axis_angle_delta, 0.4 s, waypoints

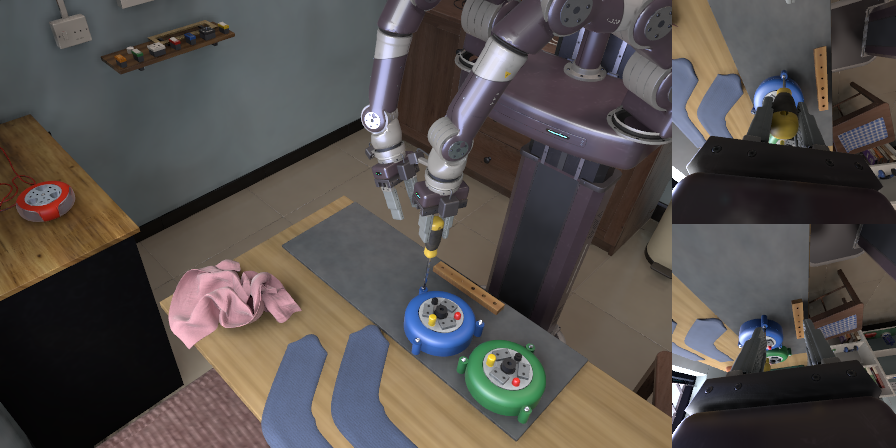R 361 -129 165, -1 45 -89, -100 0 1, 52. L 426 -2 219, 1 -1 -100, -91 40 -1, 32. Base. Camera 1125 474 976, -50 -55 -67, -74 67 0

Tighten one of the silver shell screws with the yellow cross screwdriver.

right position: 0.0 0.0 0.0
left position: 0.0 0.0 -0.6; rotation: 0.00 0.01 1.00 23.2; gripper: 1.5
base: 0.0 0.0 0.0
